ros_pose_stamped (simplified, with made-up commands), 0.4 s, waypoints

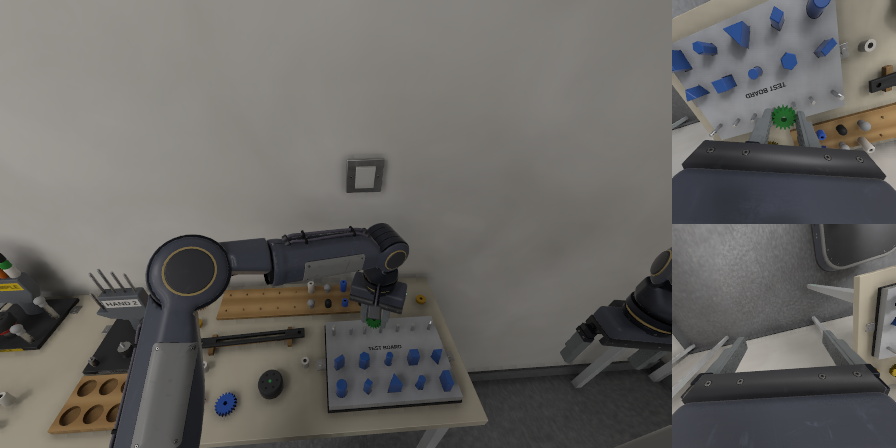R 268 -527 152, 0 0 -100, 19 98 0, 110. L 423 -133 100, 0 0 -100, 42 91 0, 34. Base. Camera 59 -10 659, 79 -7 -60, -9 -100 0
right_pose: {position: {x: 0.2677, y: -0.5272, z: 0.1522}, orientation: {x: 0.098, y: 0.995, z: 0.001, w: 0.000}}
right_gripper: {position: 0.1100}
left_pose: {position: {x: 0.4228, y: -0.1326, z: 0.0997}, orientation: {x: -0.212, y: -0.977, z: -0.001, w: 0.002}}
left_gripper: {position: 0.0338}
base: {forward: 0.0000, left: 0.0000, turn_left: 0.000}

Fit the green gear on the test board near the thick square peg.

right_pose: {position: {x: 0.2678, y: -0.5272, z: 0.1524}, orientation: {x: 0.098, y: 0.995, z: 0.001, w: 0.000}}
left_pose: {position: {x: 0.4313, y: -0.1982, z: 0.0773}, orientation: {x: -0.267, y: -0.964, z: -0.002, w: 0.001}}
left_gripper: {position: 0.0007}
base: {forward: -0.0002, left: 0.0001, turn_left: 0.000}
